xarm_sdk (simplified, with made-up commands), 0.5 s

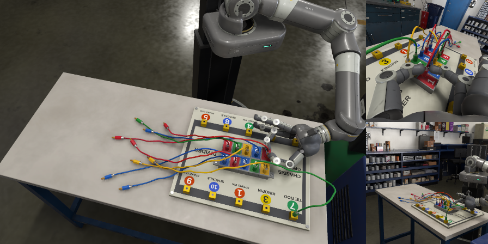R 537 -26 76, 0 -96 -27, -99 -5 16, 9, tips 0 -17 158, 30 122 159, 0 15 160, -30 118 163. Base. Camera 910 -408 919, -55 12 -83, 22 97 0
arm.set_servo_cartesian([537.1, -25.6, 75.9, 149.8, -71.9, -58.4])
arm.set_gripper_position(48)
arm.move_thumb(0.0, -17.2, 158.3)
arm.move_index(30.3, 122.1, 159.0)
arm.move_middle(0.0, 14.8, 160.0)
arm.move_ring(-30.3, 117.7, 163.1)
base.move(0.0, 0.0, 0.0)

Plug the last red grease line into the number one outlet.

arm.set_servo_cartesian([536.8, -26.1, 78.5, 149.8, -72.0, -58.3])
arm.set_gripper_position(4)
arm.move_thumb(0.0, -15.8, 156.5)
arm.move_index(30.3, 124.4, 156.4)
arm.move_middle(0.0, 6.7, 158.1)
arm.move_ring(-30.3, 124.4, 156.7)
